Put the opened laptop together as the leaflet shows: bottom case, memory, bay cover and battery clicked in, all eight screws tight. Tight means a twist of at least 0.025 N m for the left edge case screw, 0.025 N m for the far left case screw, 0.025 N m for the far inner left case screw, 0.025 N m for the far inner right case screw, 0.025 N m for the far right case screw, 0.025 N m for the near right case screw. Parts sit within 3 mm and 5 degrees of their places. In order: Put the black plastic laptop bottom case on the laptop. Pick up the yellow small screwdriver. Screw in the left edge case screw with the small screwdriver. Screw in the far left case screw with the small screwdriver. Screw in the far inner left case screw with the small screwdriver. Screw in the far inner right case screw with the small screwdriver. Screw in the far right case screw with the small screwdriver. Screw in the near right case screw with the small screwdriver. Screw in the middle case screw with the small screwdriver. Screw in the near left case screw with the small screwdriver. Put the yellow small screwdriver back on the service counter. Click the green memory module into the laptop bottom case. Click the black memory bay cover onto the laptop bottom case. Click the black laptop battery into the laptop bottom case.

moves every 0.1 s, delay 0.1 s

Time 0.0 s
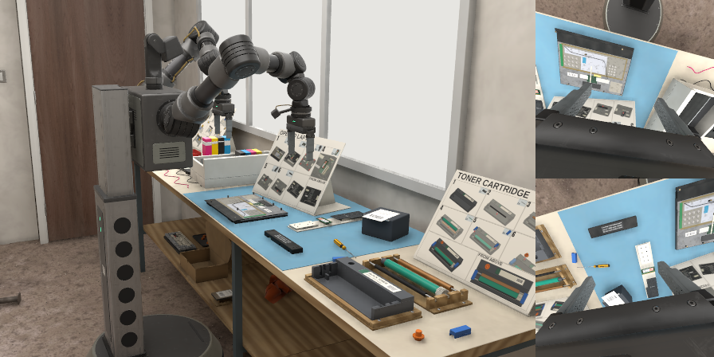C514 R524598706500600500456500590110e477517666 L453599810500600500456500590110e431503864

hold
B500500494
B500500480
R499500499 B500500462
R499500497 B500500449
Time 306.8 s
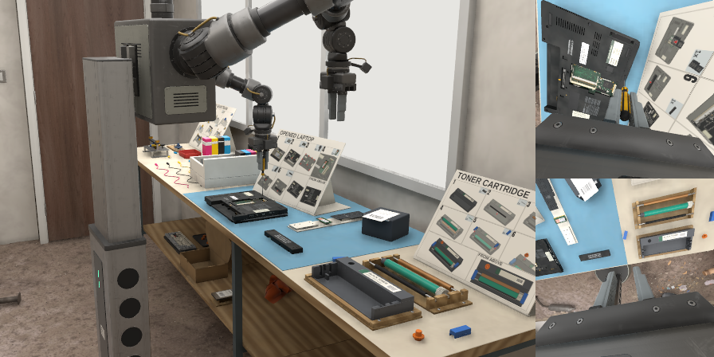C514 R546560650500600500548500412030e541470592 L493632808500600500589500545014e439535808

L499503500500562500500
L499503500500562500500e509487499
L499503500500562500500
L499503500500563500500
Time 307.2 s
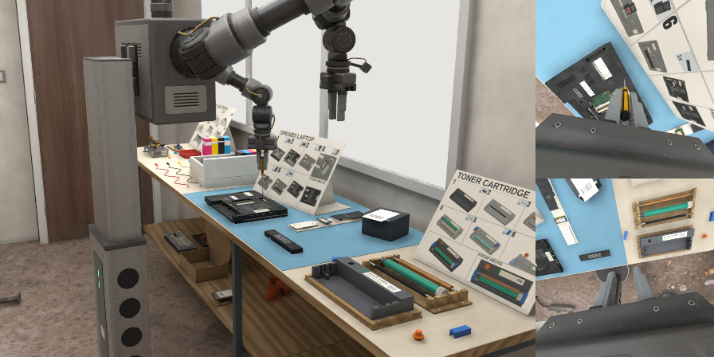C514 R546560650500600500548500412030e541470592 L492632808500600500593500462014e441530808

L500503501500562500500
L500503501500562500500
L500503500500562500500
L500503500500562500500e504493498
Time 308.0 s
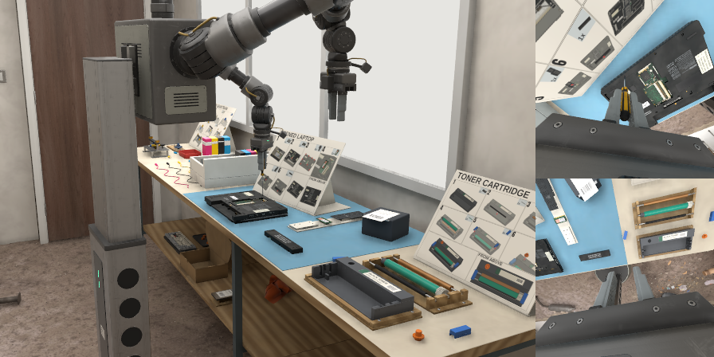C514 R546560650500600500548500412030e541470592 L492632809500600501449501414014e445523807

L500503500500538500500
L500503499500517500500
hold
L500503500499501500500
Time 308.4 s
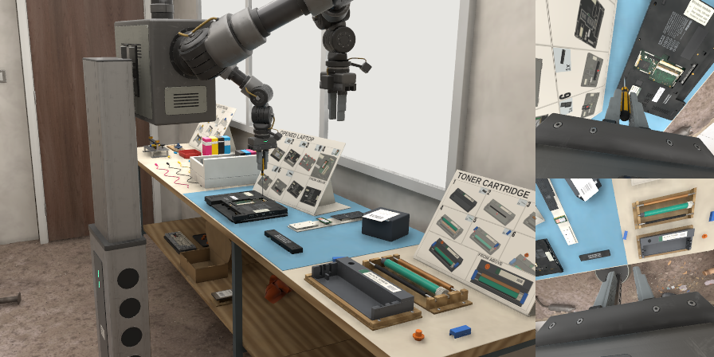C514 R546560650500600500548500412030e541470592 L492632809500600501417501444014e445523807

hold
hold
hold
L500500500
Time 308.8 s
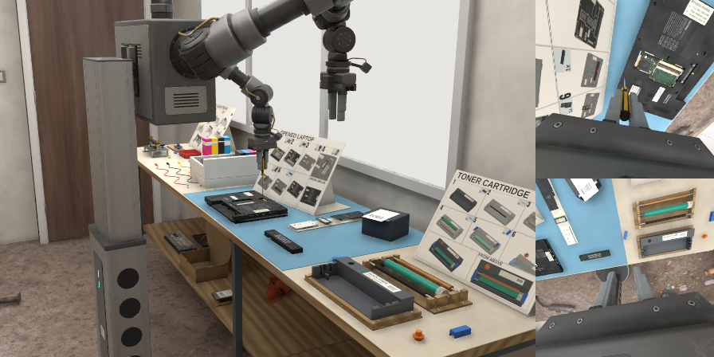C514 R546560650500600500548500412030e541470592 L492632809500600501417500444014e445523806

L500498500499496500500
L500498500499477500500
L499498499500456500500
L499499499500444500500
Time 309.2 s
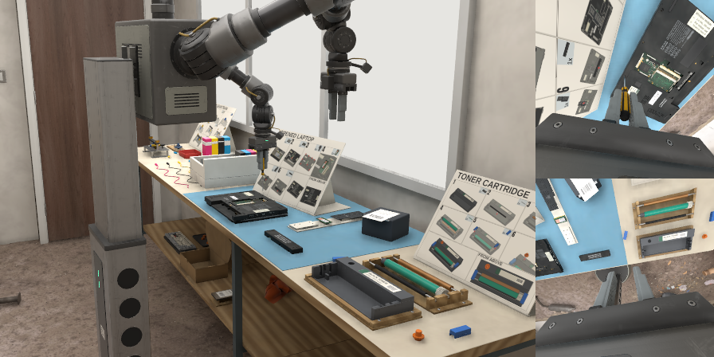C514 R546560650500600500548500412030e541470592 L492632809500600500431500428014e444523807

L499499499500441500500
L499500499500440500500
L500500499500441500500
L501500500500440500500
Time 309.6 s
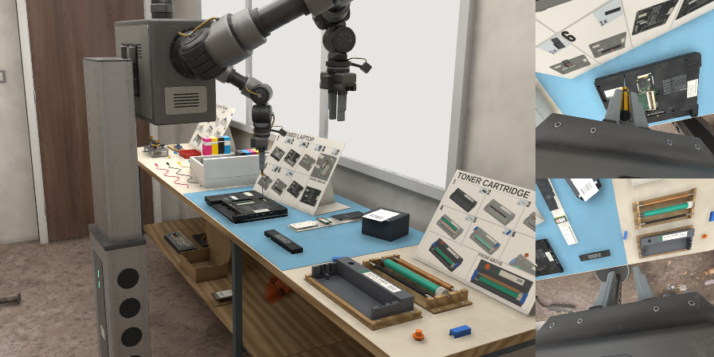C514 R546560650500600500548500412030e541470592 L492632808500600500506500400014e441528808

L500500500500440500500
L500500499500440500500
L500500499500440500500
L501500499500440500500e500510498
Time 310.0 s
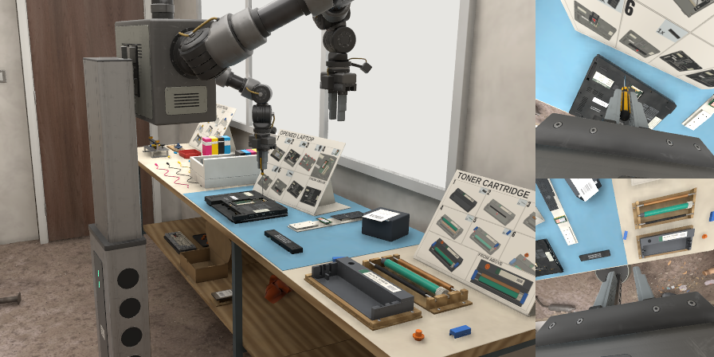C514 R546560650500600500548500412030e541470592 L492632808500600500578500438014e439533808

L501500499500441500500
L502500499500440500500
L500501499500440500500
L501500500500440500500
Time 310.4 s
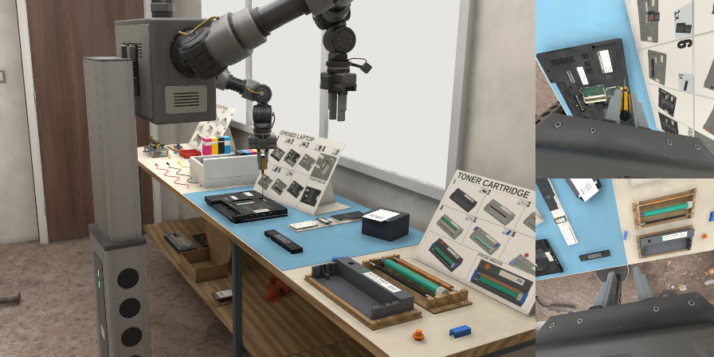C514 R546560650500600500548500412030e541470592 L493632808500600500599500517014e437537808

L500500501500440500500
L500500501500440500500e502502499
L501500500500440500500
L501500500500440500500e502498500
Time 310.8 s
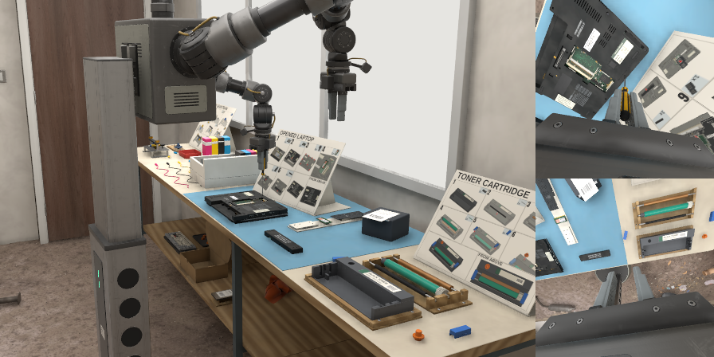C514 R546560650500600500548500412030e541470592 L493632808500600501553499585014e437541807

L500500501499440500500
L500500501500441500500e500499500
L499501501500444500500
L500502500500464500500
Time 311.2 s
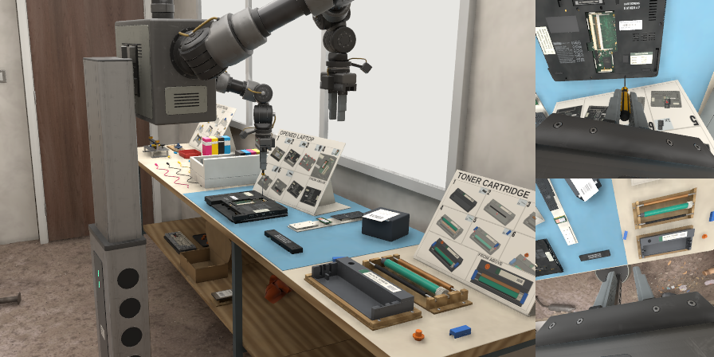C514 R546560650500600500548500412030e541470592 L493632809500600500473499596014e437541807

L500502500e500501499
L500502500500497500500e500498500
hold
hold
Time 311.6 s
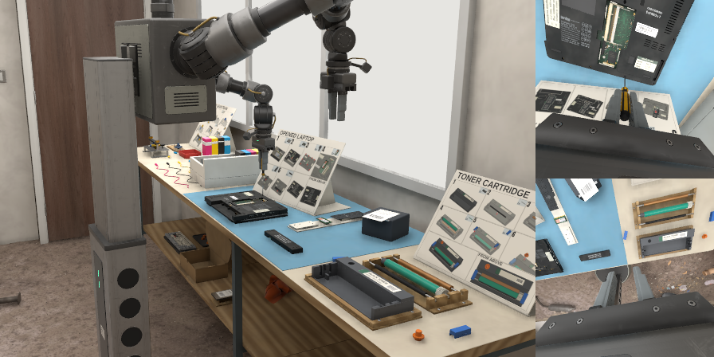C514 R546560650500600500548500412030e541470592 L493632809500600500452500588014e437541806

hold
hold
hold
hold
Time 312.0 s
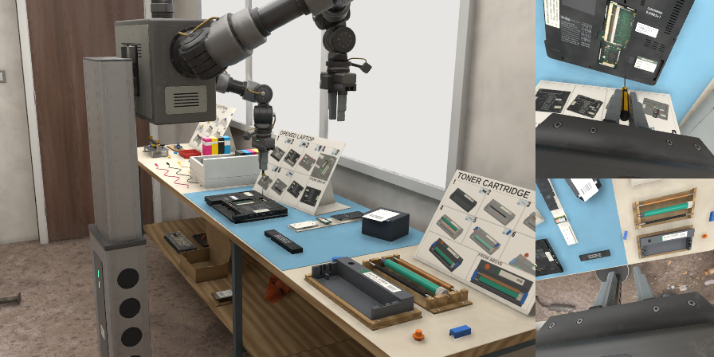C514 R546560650500600500548500412030e541470592 L493632809500600500452500588014e437541807

hold
L500502500
L500503499500504500500
L500503499500511500500
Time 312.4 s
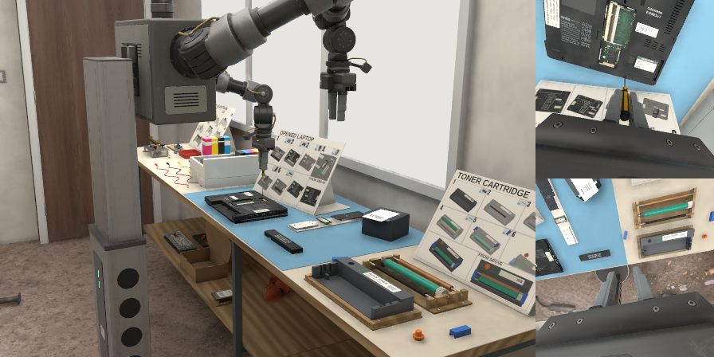C514 R546560650500600500548500412030e541470592 L493632809500600500452499588014e437541807

L500503500499520500500
L499503500499530500500
L499503499500539500500
L499503499500547500500
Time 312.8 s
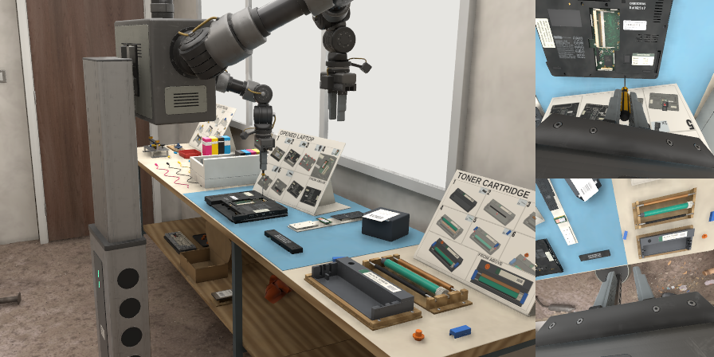C514 R546560650500600500548500412030e541470592 L493632809500600500481500598014e438540807

L499503499500552500500
L500503499500554501500
L500503499500555501500
L500503499500554501500
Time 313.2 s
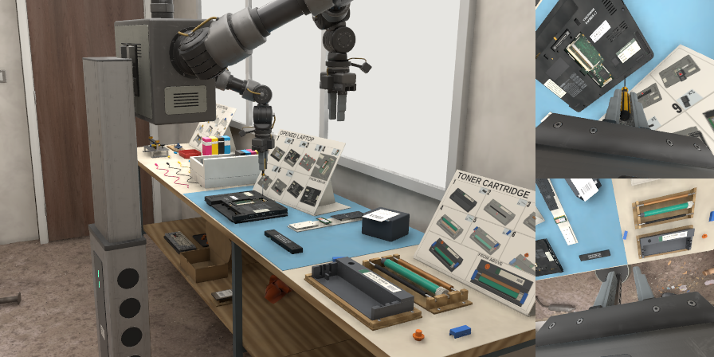C514 R546560650500600500548500412030e541470592 L493632808500600501550499587014e438538807

L499503499500554500500
L499503500499555500500
L499503501499555500500
L499503500500555500500
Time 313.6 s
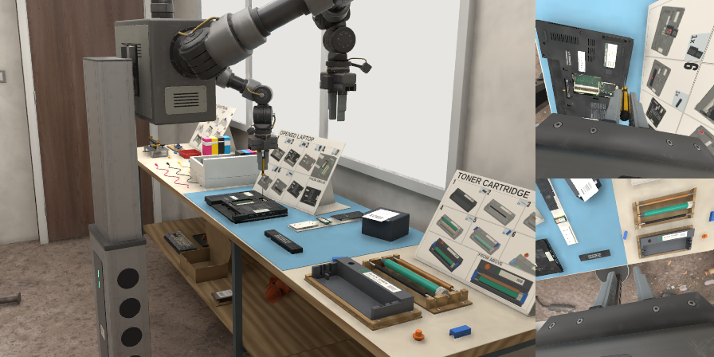C514 R546560650500600500548500412030e541470592 L493632808500600500596500529014e440534808

L499503500500552500500
L499503500500540500500
L500503500500528500500
L500503500500521500500
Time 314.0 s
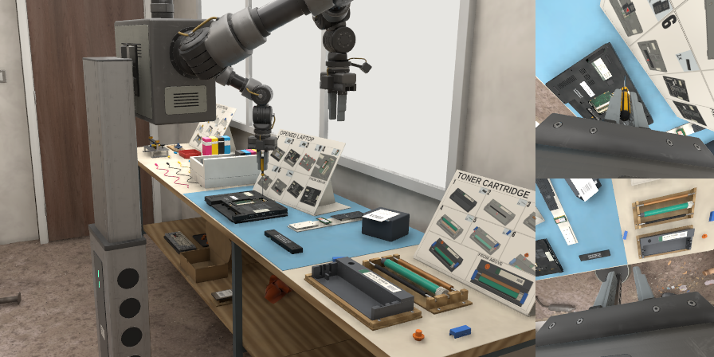C514 R546560650500600500548500412030e541470592 L492632808500600500595500468014e441531808

L500503500500519500500
L500503500500518500500
L500503500500519500500
L500503501499528500500
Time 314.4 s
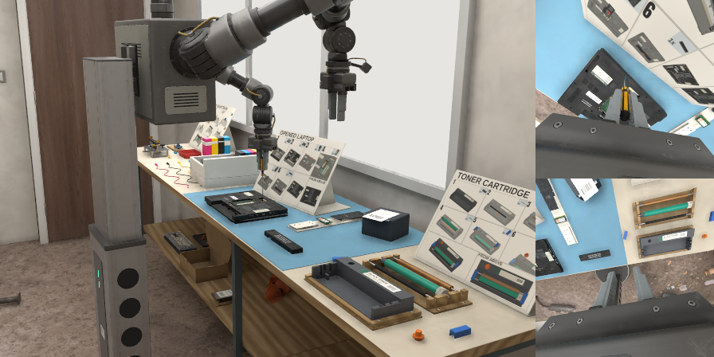C514 R546560650500600500548500412030e541470592 L492632808500600501583501445014e441530807

L500503501499542500500
L500503500500550500500
L499503500500554499500
L500503500500554500500
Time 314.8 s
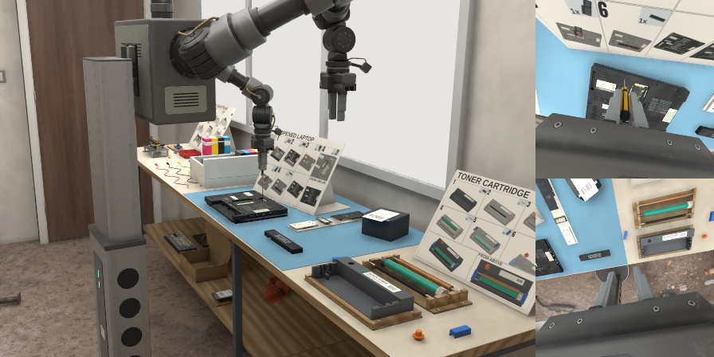C514 R546560650500600500548500412030e541470592 L492632808500600501539501408014e443527807

L500503501499554500500
L500503501499548500500
L500503501499534500500
L500503500500524500500
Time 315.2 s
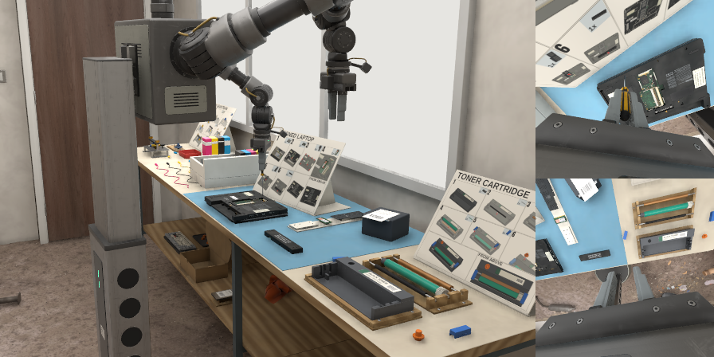C514 R546560650500600500548500412030e541470592 L492632809500600500473500404014e445523807

L500503500500520500500
L500503499500519500500
L500503499500518500500
L500504500499521500500
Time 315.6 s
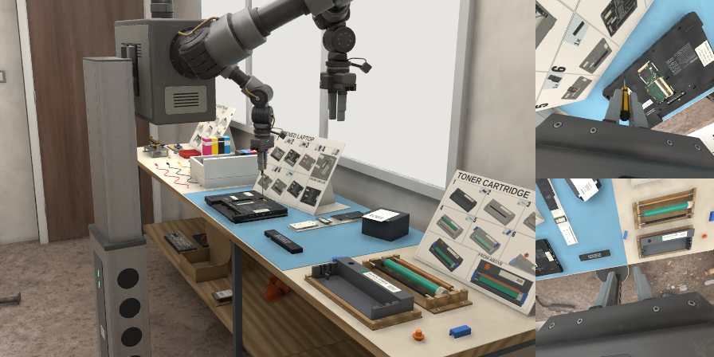C514 R546560650500600500548500412030e541470592 L492632809500600501447501415014e446522806

L500503500499533500500
L501503501499542500500
L500503501499532500500
L500503500
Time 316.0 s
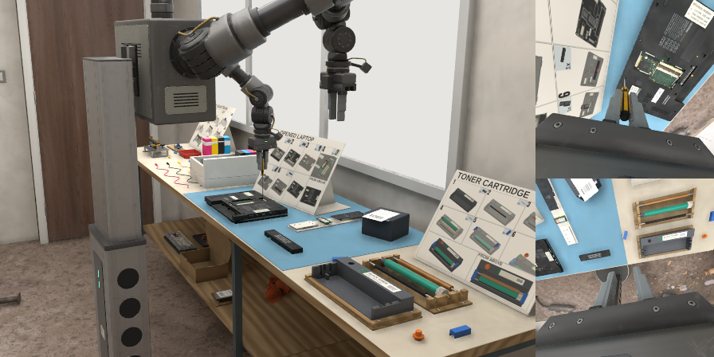C514 R546560650500600500548500412030e541470592 L492632809500600500415500447014e448519805

hold
L500503499500501500500
hold
L500502499
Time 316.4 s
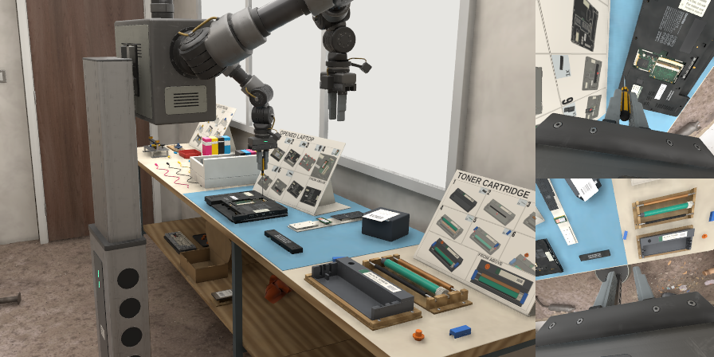C514 R546560650500600500548500412030e541470592 L492632809500600501412500452014e448519805

L500499500
L500498500499488500500e491509505
L499498500499465499500e484517509
L498499500500448500500
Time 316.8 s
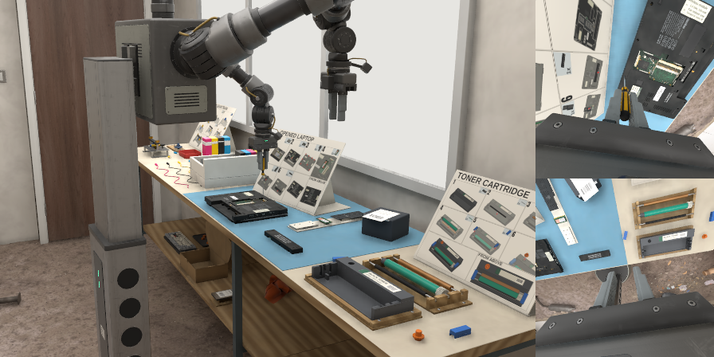C514 R546560650500600500548500412030e541470592 L493632809500600500419500442014e447520805

L499499500500442500500
L500500499500441500500
L500500498500440500500
L500500498501440500500
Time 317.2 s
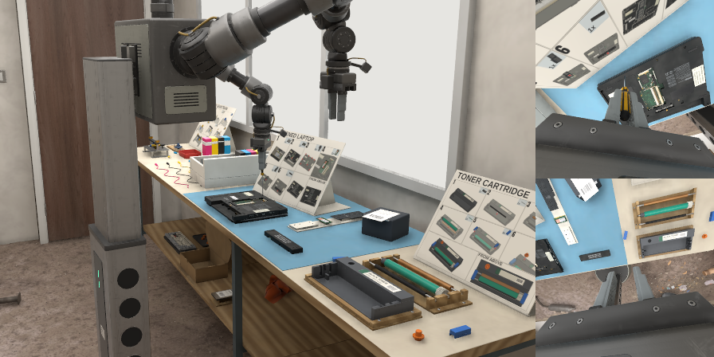C514 R546560650500600500548500412030e541470592 L492632809500600500487500401014e442526808

L500500499500440500500
L500500499500440500500
L500500500500440500500
L501500499500440500500
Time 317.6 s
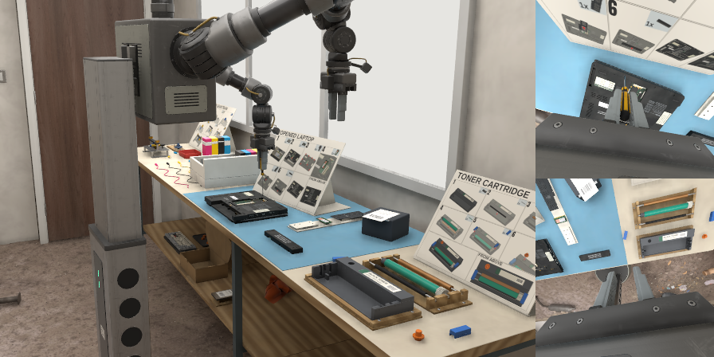C514 R546560650500600500548500412030e541470592 L492632808500600500565500424014e440531808

L501500499500440500500e498507499
L501500499500440500500
L501500500500441500500
L501500500500441500500
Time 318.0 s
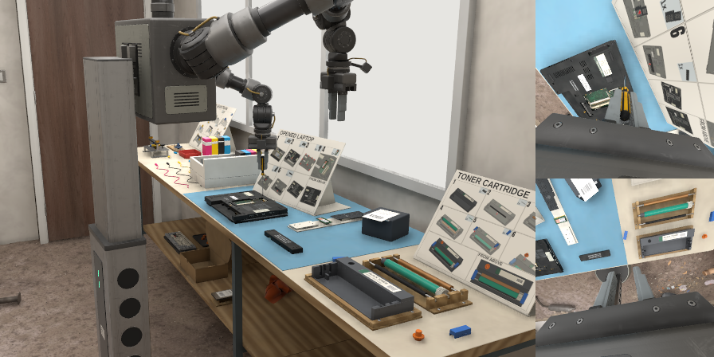C514 R546560650500600500548500412030e541470592 L493632808500600500600500499014e438535808

L501500500500441500500
L501500500500440500500
L501500500500440500500e498508498
L500500501500441500500e499504499
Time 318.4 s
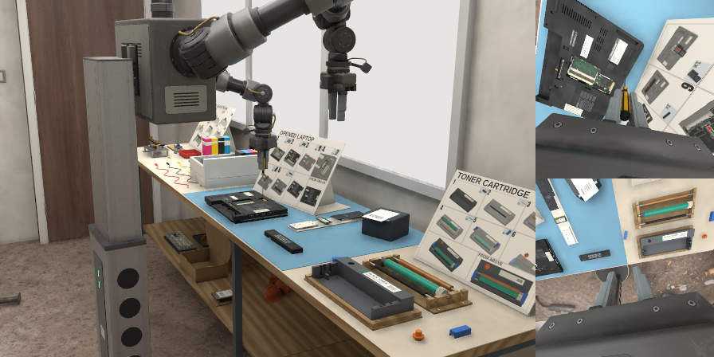C514 R546560650500600500548500412030e541470592 L493632808500600500567500574014e437540807

L500500501500441500500e500501500
L500501501500440500500e500502499
L500501501500440500500e499502499
L500501500500452500500e500497500
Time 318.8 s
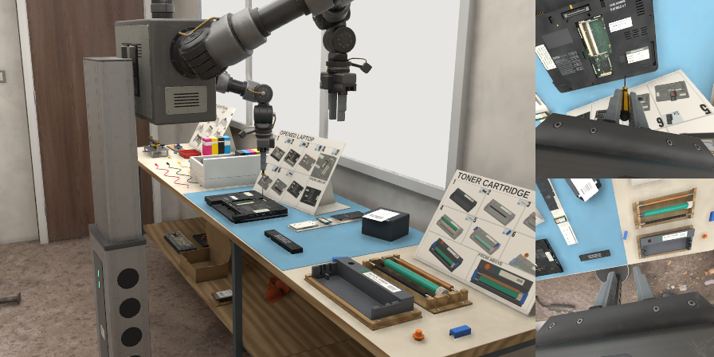C514 R546560650500600500548500412030e541470592 L493632808500600500490500600014e437541807

L499502500500475500500
L500502500
hold
hold
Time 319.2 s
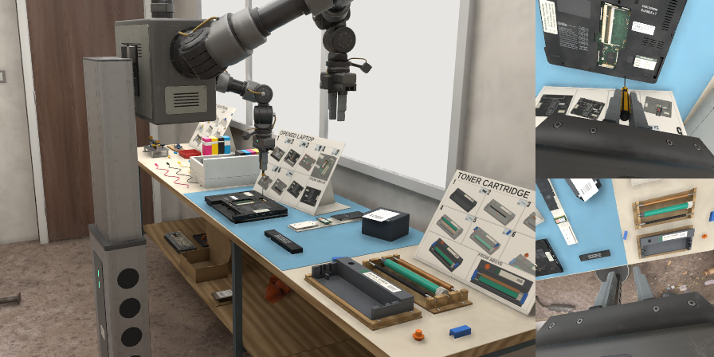C514 R546560650500600500548500412030e541470592 L493632809500600501459499591014e438541807

hold
hold
hold
hold
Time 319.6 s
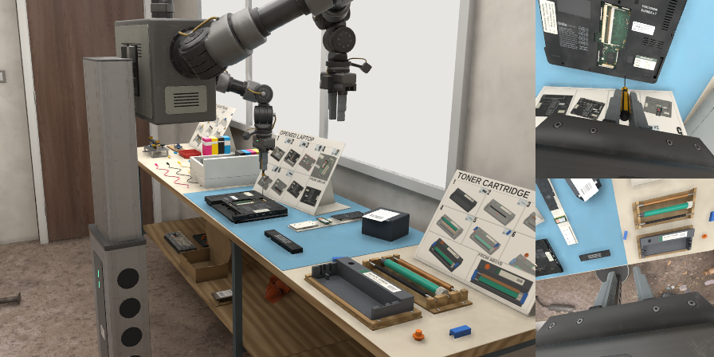C514 R546560650500600500548500412030e541470592 L493632809500600500459499591014e438541806

L500503499500501500500
L500503499500507500500
L500503500499515500500
L500503500499526500500
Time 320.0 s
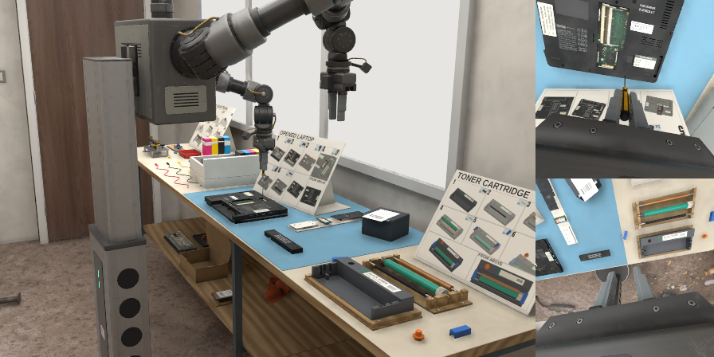C514 R546560650500600500548500412030e541470592 L493632808500600501464499593014e438541806

L500503500499535500500
L499503499500544500500
L499503499500549500500
L499503499500540500500
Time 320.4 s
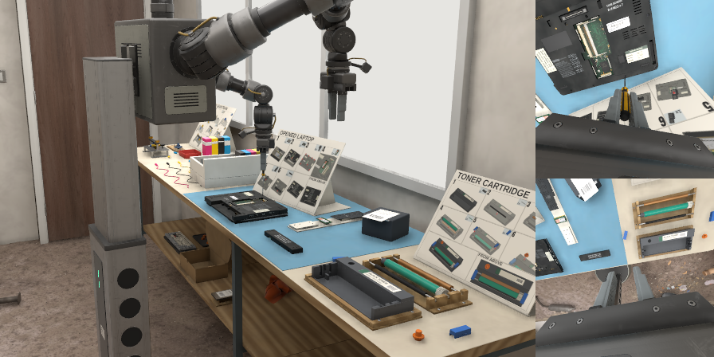C514 R546560650500600500548500412030e541470592 L493632808500600501514499599014e438539807

L499503500499529500500
L499503499500521500500
L499503499500519500500
L499503500500519500500
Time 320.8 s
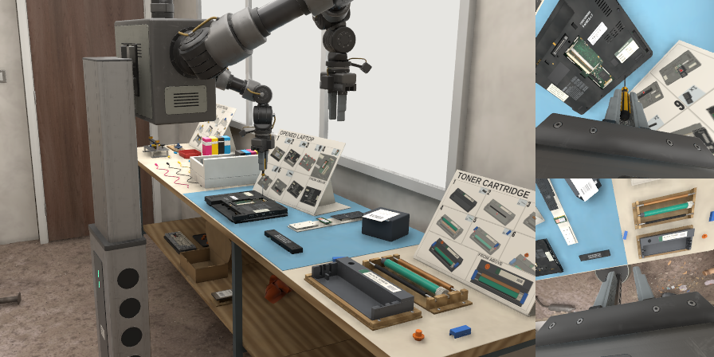C514 R546560650500600500548500412030e541470592 L493632808500600501551499586014e438537807

L499503501499519500500
L501503501499527501500
L500503499500540501500
L499503498501543500500
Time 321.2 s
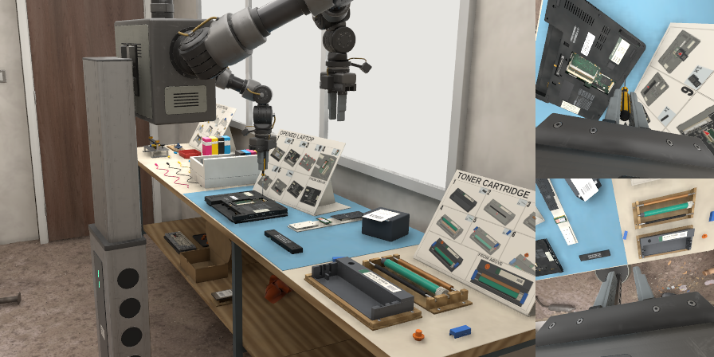C514 R546560650500600500548500412030e541470592 L493632808500600500576500565014e439536807

L500503500500533500500
L499503501499523500500
L500503501499520500500
L500503500500519500500
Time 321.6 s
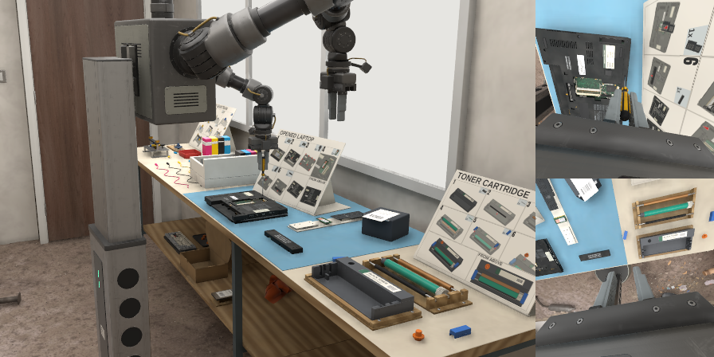C514 R546560650500600500548500412030e541470592 L493632808500600500596500528014e440534807

L500504500500519500500
L500503500500523500500
L498503500500535499500
L499503500500544500500
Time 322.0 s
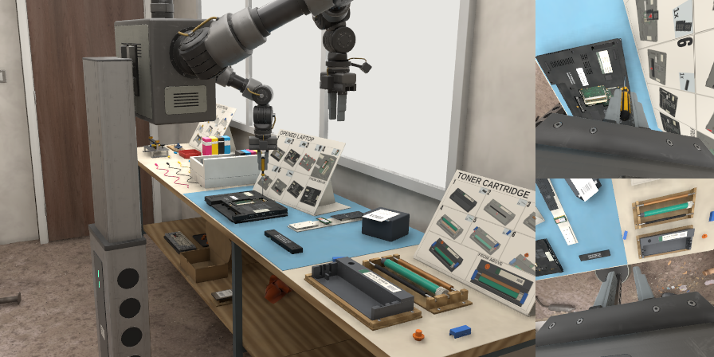C514 R546560650500600500548500412030e541470592 L493632808500600500600500498014e441532807

L499504500500538500500
L500504500500527500500
L500503500500520500500
L500503501499518500500
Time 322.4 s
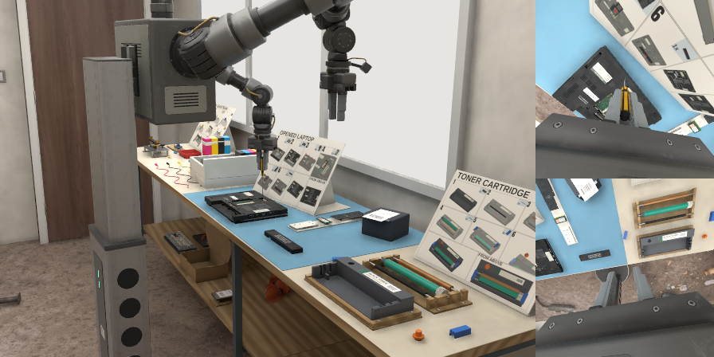C514 R546560650500600500548500412030e541470592 L492632808500600501589500454014e441530808

L500503501499518500500
L500503500500519500500
L500504500500519500500
L500503500500519500500
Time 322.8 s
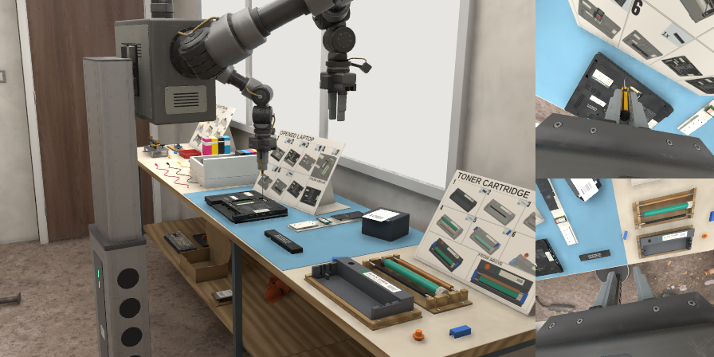C514 R546560650500600500548500412030e541470592 L492632808500600500574501433014e442529807

L500503500500519500500
L500503500500519500500
L500504499500518500500
L499503500500518499500
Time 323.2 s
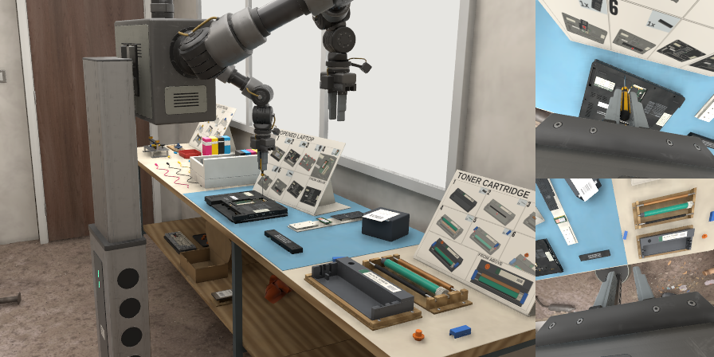C514 R546560650500600500548500412030e541470592 L492632808499600501555501417014e443527807

L499503501499526499500
L500503501499539500500
L500503500500544500500
L500503500500535500500
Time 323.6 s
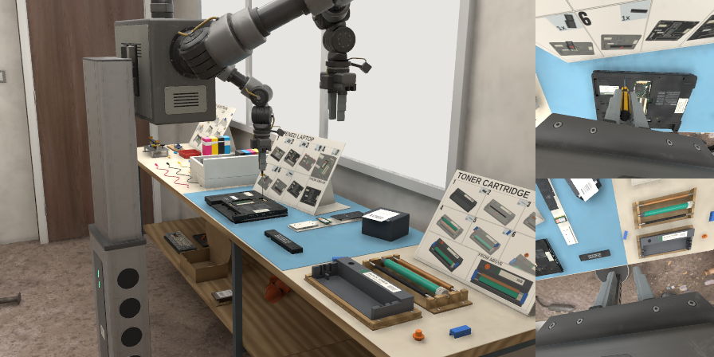C514 R546560650500600500548500412030e541470592 L492632808500600500517500402014e443526807

L500503501499525500500
L500504501499520500500
L500503499500518500500
L500503499500518500500
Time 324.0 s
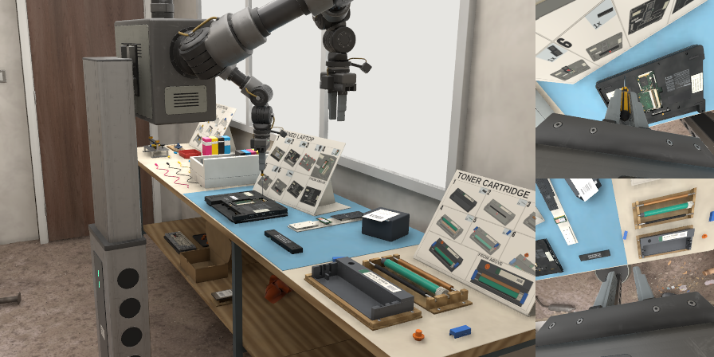C514 R546560650500600500548500412030e541470592 L492633809500600500483500401014e445523807

L500503500500522500500
L500504501499534500500
L500504500500546500500
L500503500500552500500
